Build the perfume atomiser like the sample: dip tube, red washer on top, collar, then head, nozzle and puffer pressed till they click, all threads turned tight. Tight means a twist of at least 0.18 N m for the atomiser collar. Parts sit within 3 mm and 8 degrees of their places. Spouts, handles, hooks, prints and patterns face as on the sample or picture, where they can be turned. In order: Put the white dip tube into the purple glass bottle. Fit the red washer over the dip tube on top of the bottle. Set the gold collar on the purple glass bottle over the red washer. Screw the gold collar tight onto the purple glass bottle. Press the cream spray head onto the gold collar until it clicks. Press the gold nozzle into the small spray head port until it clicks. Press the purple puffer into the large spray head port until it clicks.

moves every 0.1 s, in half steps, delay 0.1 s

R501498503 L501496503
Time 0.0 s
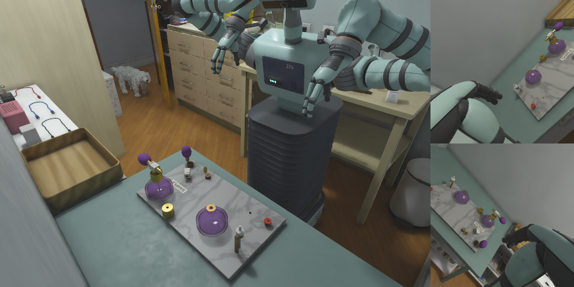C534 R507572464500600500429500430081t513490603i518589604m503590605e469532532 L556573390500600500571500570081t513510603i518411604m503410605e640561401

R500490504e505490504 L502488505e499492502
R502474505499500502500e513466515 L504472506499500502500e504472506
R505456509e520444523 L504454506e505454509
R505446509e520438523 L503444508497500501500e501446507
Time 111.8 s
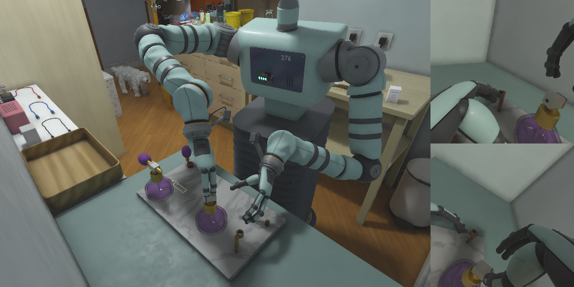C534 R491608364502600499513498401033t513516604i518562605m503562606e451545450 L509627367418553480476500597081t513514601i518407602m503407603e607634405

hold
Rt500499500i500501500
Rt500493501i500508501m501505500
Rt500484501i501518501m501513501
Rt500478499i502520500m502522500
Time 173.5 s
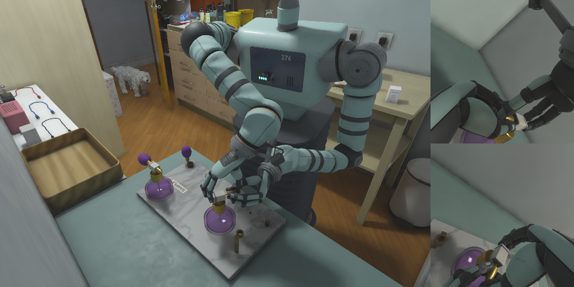C534 R500617365500600500405500470056t513506605i520575605m506575605e487542431 L504619367402494481483479596004t512469605i520451606m505454605e605640428

Rt500510499i499494500m499495500 Lt501492497
Rt501523497i499488500m499489499
R502498505t502537491i498480498m499482497
R505498504t503544486i498476497m499478495 Li498508497m500501499
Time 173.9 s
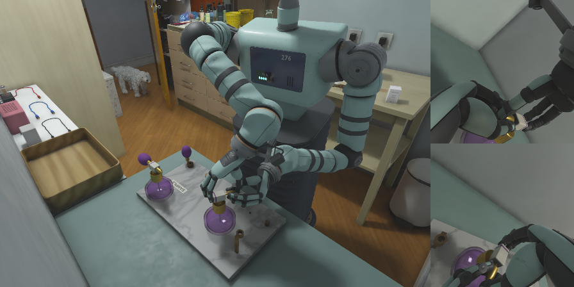C534 R500617365500600500405500470055t513507605i520574605m506574605e487542431 L504619367402494481483479596004t512469605i520451605m505454605e605640428

R505496504 Lt502491497
R503496503t503543485i499477496m499477494
Rt504541484i499477495m500478494 Lt502490497m500503499
hold
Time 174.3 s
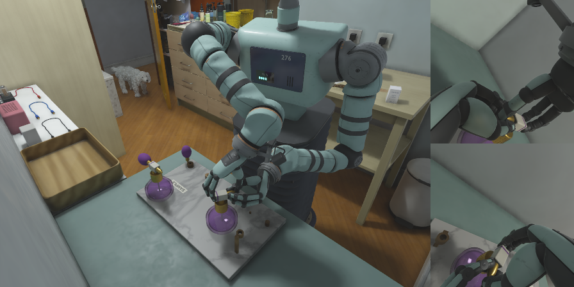C534 R501617366499600500405500470046t513512604i519570605m505571605e487542430 L504619367402494481482479596004t512469605i520451605m505453605e605640428

Lt502489497
hold
hold
hold
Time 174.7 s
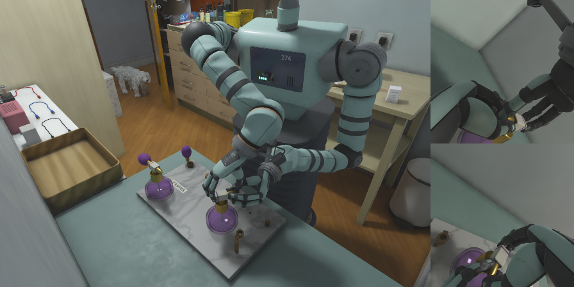C534 R501617365500600500404500470047t513512604i520571605m505571605e487542430 L504619367402495481482479596004t512469605i520451605m505453605e605640428

Ri498475495
hold
hold
hold
hold
hold
hold
hold
hold
hold
hold
Lt503489496
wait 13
Rm500479494
hold
Rm500479494
Rm499479495
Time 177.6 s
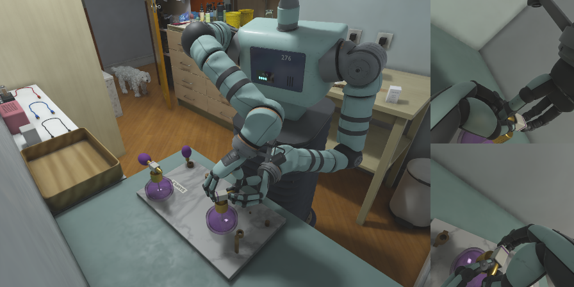C534 R501617365500600500404500470047t513512604i520571605m506571605e487542430 L504619367402495481482479596004t512469605i520451605m505453605e605640428

Rm499479495
Rt502527494i498485499m500487498
Rt500505500i500497500m501498500
Rt500499500i500501500m501500500
Rt500499500i500501500m500501500
Rt500499500i500502500m500502500
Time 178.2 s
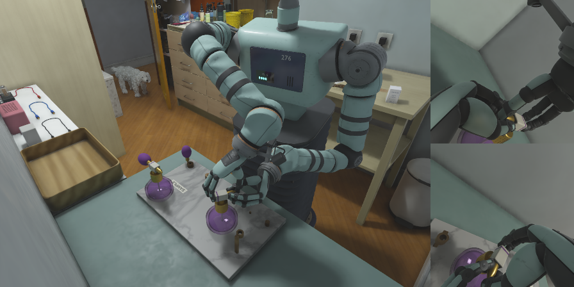C534 R501617365500600500404500470051t512509604i520573605m506572605e487542430 L504619367402495481482479596004t512469605i520451605m505454605e605640428

Rt500498500i500502500m500502500
Rt500492500i500507500m500507500
Rt500491500i500508500m500508500
Rt500494500i500505500m500505500
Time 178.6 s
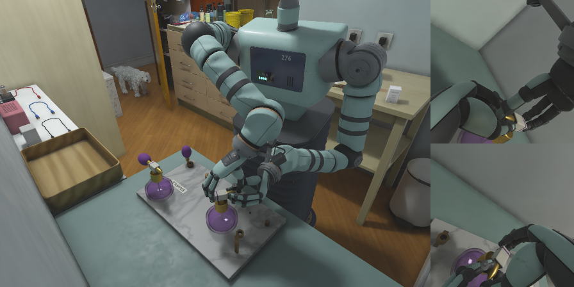C534 R501617365499600500405500470061t512504605i520578606m506577606e487542430 L504619367402495481482479596004t512469605i520451605m505454605e605640428

Rt500498500i501500500m499500500
Rt500501500i500497500m499497500
Ri500496500m500497500
hold
Rm500499500
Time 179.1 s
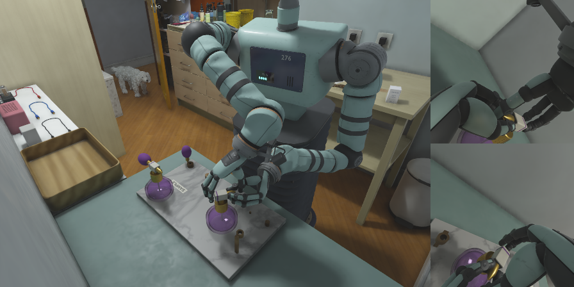C534 R501617365499600500405500470063t512501604i520577605m506577605e487542430 L504619367402495481482479596004t512469605i520451605m505454605e605640428

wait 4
R500496504
R500494504
R501490503
R501484503
R498474504
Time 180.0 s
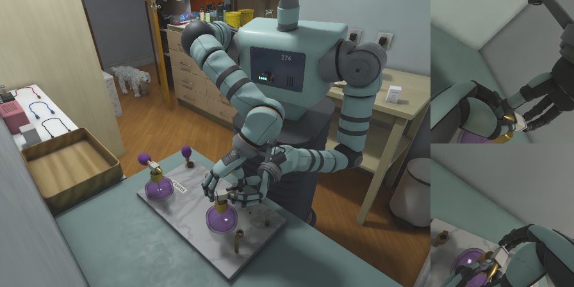C534 R501616366500600500405500470063t512501604i520577605m505577605e487542431 L504619367402495481482479596004t512469605i520451605m505454605e605640428

R498460504
R499454502
R501462503
R501476503
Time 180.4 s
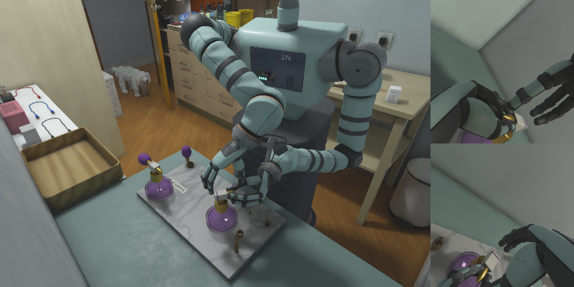C534 R501609366499600500405500470063t512501604i520577605m505577605e487537432 L504619367402495481482479596004t512469605i520451605m505454605e605640428

hold
R498494504
hold
hold
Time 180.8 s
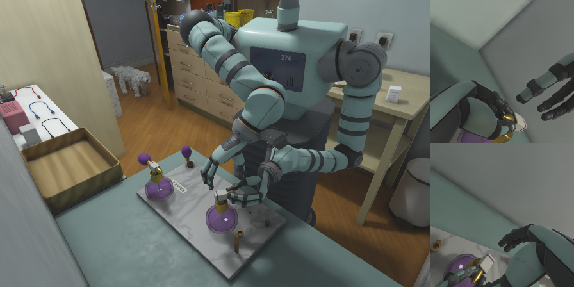C534 R501607366499600500405500470063t512501604i520577605m505577605e487536432 L504619367402495481482479596004t512469605i520451605m505454605e605640428

R495498511500496500500t500504500i500496500m500496500 L500496500500506500500
R490500522500490500500t500505500i500491500m500495500 L501496498500514500500
R483504538500484500500i500496500m500495500 L500498496500522500500
R475508555500478500500t500505500i500496500m500495500 L502498492499530502500e546478424
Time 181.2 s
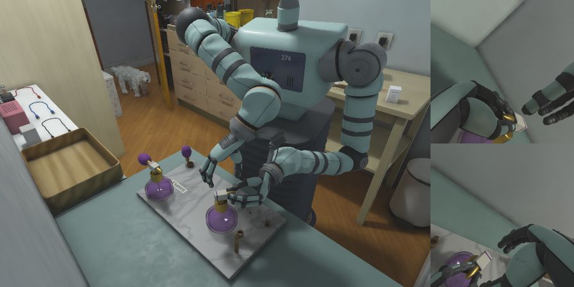C534 R500607369499600500406499465055t512505605i520571605m505573606e484534433 L504619366401495488489479597004t512469605i520451605m505454605e608639424

R468510571500472500500t500504500i500497500m500495500 L502496490499536502500e550466411
R463512582501468498500t500504500 L500496491500536500500e549454403
R461512585501466498500t500503500 L500496491500534500500
R458514586502466501500t500501500 L500496491500536500500
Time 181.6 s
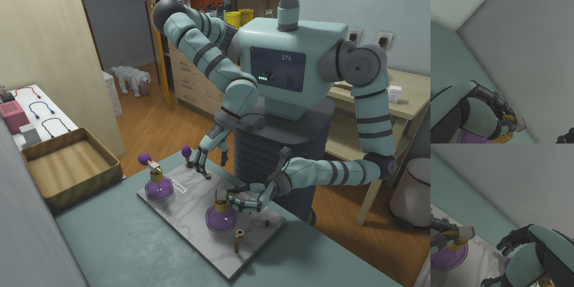C534 R493610382500600499414499448047t512509605i520569605m505569606e469530442 L504619365401494511512479597004t512469605i520451605m505454605e618632406

R458514586502466501500t500503500i500498500m500498500 L498496490500536500500
R460514587503466499500t500501500i500499500m500499500 L498496490500536500500
R460514587503466499500 L497496492500536500500
R458514586500464500500m500501500 L495496491498534499500
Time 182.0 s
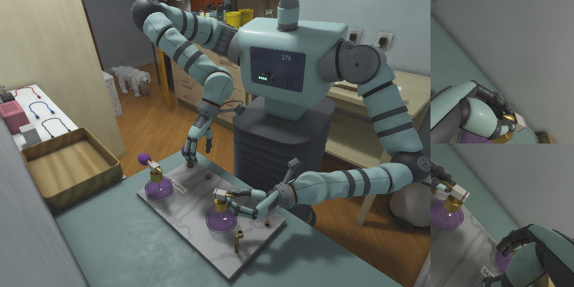C534 R483614402500600500434500425043t512511605i520567606m505567606e451530457 L504619363408494540540479589004t513469605i520451605m505454605e624618386

R460514587500464500500 L496496489498534499500
R462512584502468501500 L495496491500534500500
R467512573502472501500 L495496491500532500500
R473510558500476500500e479498580 L496496494500528500500
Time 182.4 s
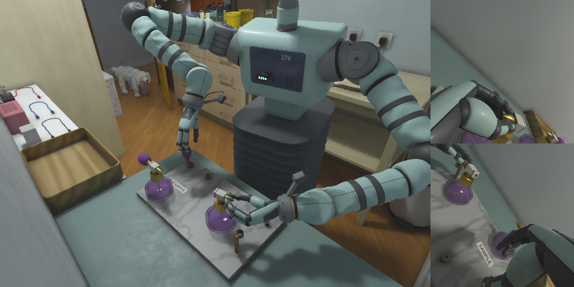C534 R475617420499600500455499411043t512511605i520567606m505568606e436535479 L503619361421494562561479576004t513469605i520451605m505454605e621600371

R480510548500478500500e519434531 L495496496500524500500
R484512543501480498500e558384478 L497496497498518499500
R484514539504484500500e549414474 L499496497498514499500
R486514526e519472487 L503496499500508500500
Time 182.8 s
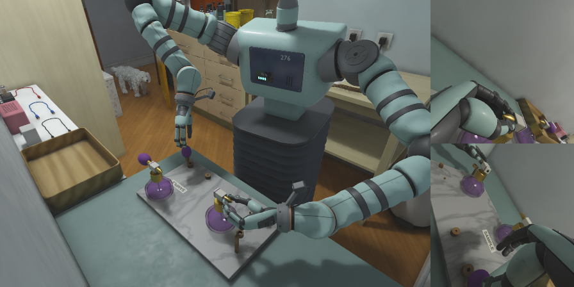C534 R471620429501600499469499405043t512511605i520567606m505568606e439523487 L503619361432494573572480566004t513469605i520451605m505454605e615592365

R493516510500500500500e500504487
L498496504
R499502502499500502500
R501498503
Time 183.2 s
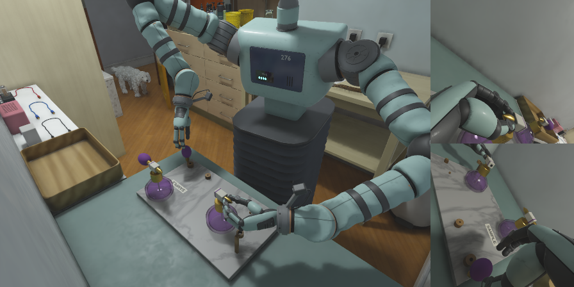C534 R469623432500600500472500404043t512511605i520567606m505568606e441521486 L503619360434494575574479564004t513469605i520451605m505454605e613591364

hold
hold
hold
hold
R503506503
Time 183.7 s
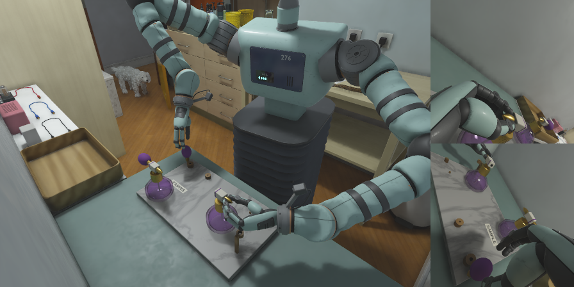C534 R469623433500600500472500404043t512511605i520567606m505568606e441521485 L503619360434494575574479564004t513469605i520451605m505454605e613591365

R503516503e487524494
R502522501e482536496
R502524501e477542503
R501522503500500500500e481538502
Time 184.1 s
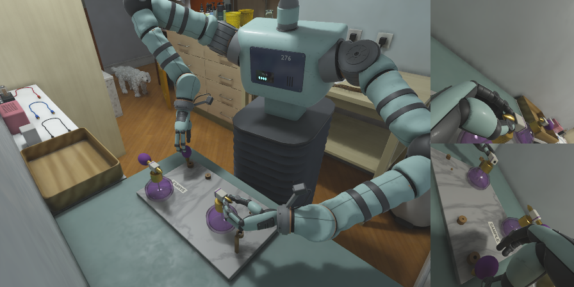C534 R469627433500600500472500404043t512511605i520567606m505568606e438525485 L503619360434494575574479564004t513469605i520451605m505454605e613591365

R501516503e486528502
R501508503
hold
hold
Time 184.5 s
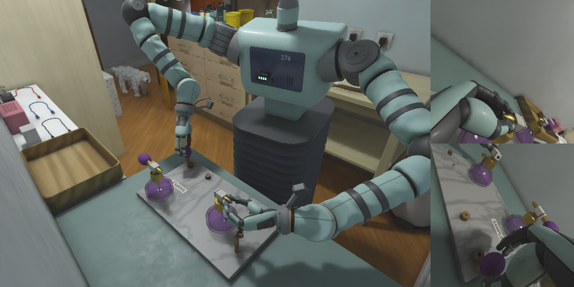C534 R469631433500600500472500404043t512511605i520567606m505568606e435532485 L503619360434494575574479564004t513469605i520451605m505454605e613591365

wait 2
Rt500503500i500497500m500497500
Rt500505500i500495500m500494500
Ri500495500
Rt500504500i500495500m500494500
Rt500504500i500494500m500494500
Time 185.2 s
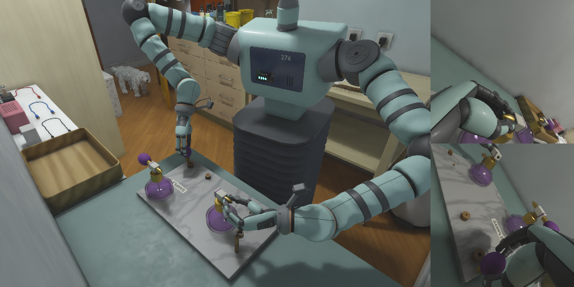C534 R469631433500600500472500404037t513514605i520564606m505564606e435532485 L503619360434494575574479564004t513469605i520451605m505454605e613591365

Rt500504500i500494500m500494500
Rt500504500i500494500m500494500
Rt500499500i500498500m500494500
Rt500504499i500498499m500498499
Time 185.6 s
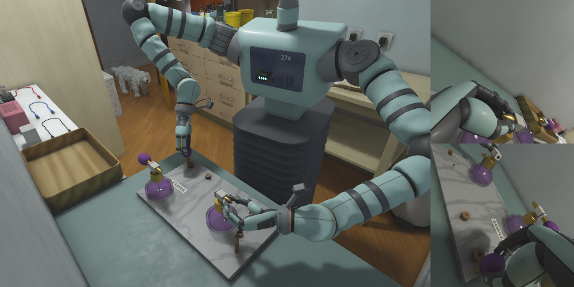C534 R469631433500600500472500404027t513518605i520557606m505557606e435532485 L503619360434494575574479564004t513469605i520451605m505454605e613591365

Rt501509498i499497499m500498498
Rt501514497i499495499m500497498
hold
Ri499493498m500494498
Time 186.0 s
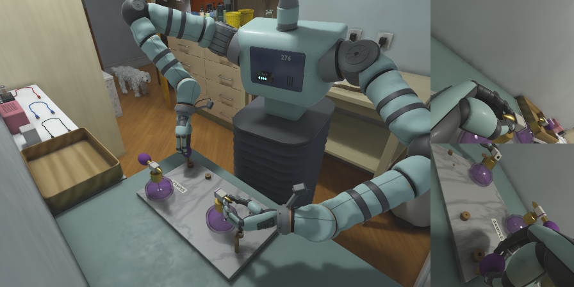C534 R469631433500600500472500404025t513519604i520556606m505556605e435532485 L503619360434494575574479564004t513469605i520451605m505454605e613591365

hold
hold
hold
hold
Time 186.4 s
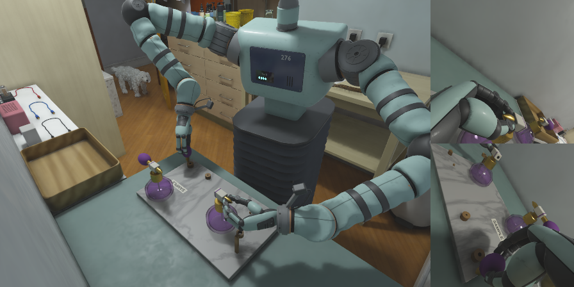C534 R469631433500600500472500404024t513519604i520556605m505556605e435532485 L503619360434494575574479564004t513469605i520451605m505454605e613591365

R502498501
hold
hold
R501488503
R502476501501502498500e502490514
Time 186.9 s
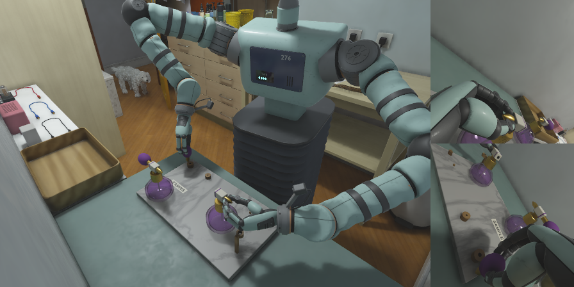C534 R469631433500600500472500404024t513519604i520556605m505556605e435532485 L503619360434494575574479564004t513469605i520451605m505454605e613591365

R502468495499504493500e498492528
R503468488497508488500e494498532
R502478481496512480500e491514529
R503488475495516473500e486528526
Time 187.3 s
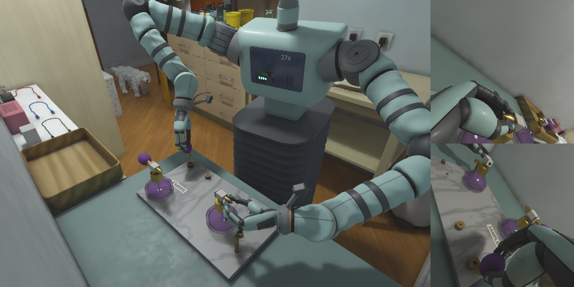C534 R470625431507600499468501405024t513519604i520556605m505556605e435530491 L503619360434494575574479564004t513469605i520451605m505454605e613591365

R504492471494520469500e489528515
R504492471494520469500
R504492471494520471500
R506492472492520470500
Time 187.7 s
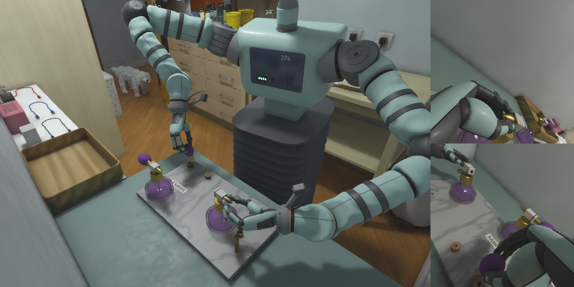C534 R471623424529596493455507411024t513519604i520556605m505556605e433535494 L503619360434494575574479564004t513469605i520451605m505454605e613591364

R506494472493520468500 Lt503489496i498509497m500501500
R504494471494520469500
R506494472494520469500
R506494472494520469500
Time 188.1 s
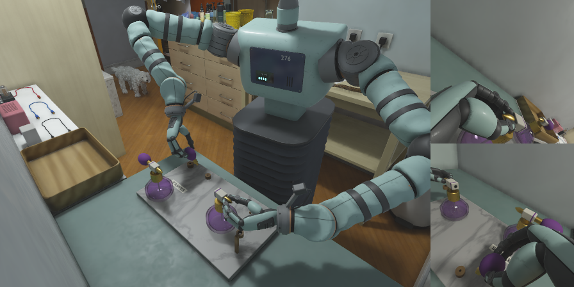C534 R473622417548586483445515418024t513519604i520556605m505556605e431539495 L503619360434494575574479564004t513469604i521451606m505454605e614591364

R506494472492520470500
R506494472492520470500
R505494474494518469500
R506494472494518469500 Lt502491497i498508497
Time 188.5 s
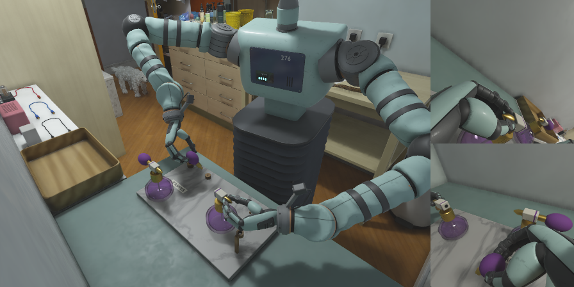C534 R475621409564572471438526426024t513519604i520556605m505556605e430545494 L503619360434494575574479564004t513469604i521451606m505454605e614591364

R508494473494520471500
R508496473494520471500
R508496473492520470500e495566506
R508494473493520468500e496574509
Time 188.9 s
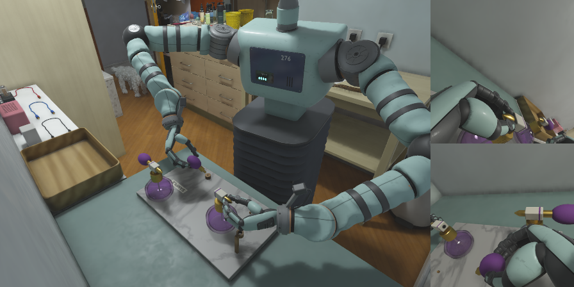C534 R476620402573554458435538434024t513519604i520556605m505556605e429553494 L503619360434494575574479564004t513469604i521451606m505454605e614591364

R507494475494520469500e500578509
R510496474494520469500e504580506 Lt503490497i498509497
R509494471492520470500e509580504
R509496471492520470500e512584503 Lt502489497
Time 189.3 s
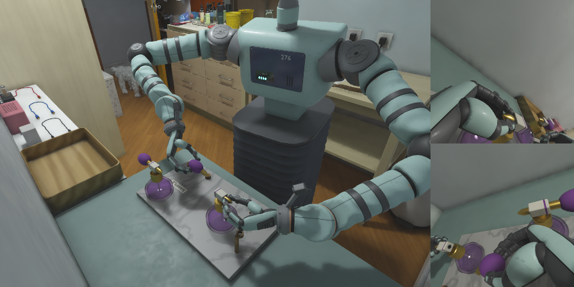C534 R478619395576534445436551442024t513519604i520556605m505556605e428569496 L503619360434494575574479564004t513469604i521451606m505454605e613591365

R511496472494520469500e519588502
R511496472494520469500e526592501
R510494474493522468500e532592502
R512496475494520471500e540594499
